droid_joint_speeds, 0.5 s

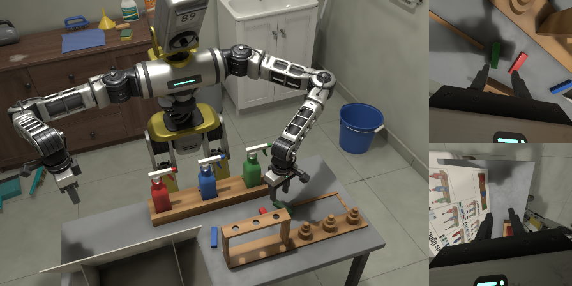R joints 82 82 -66 107 -86 105 -78, 370 -411 282, 0 1 -100, -97 -24 0, 34. L joints 79 51 -97 104 79 -76 76, 424 223 93, 0 0 -100, 36 -93 0, 48. Torso joints 419. Base. Camera 1187 -176 1101, -72 18 -67, 29 95 -6

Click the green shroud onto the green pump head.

[0.02, -0.01, 0.01, -0.01, 0.01, 0.02, 0.00, 0.69, -0.10, 0.00, -0.09, -0.11, -0.08, 0.16, 0.05, 0.56, -0.007, 0.000, 0.000, 0.000]
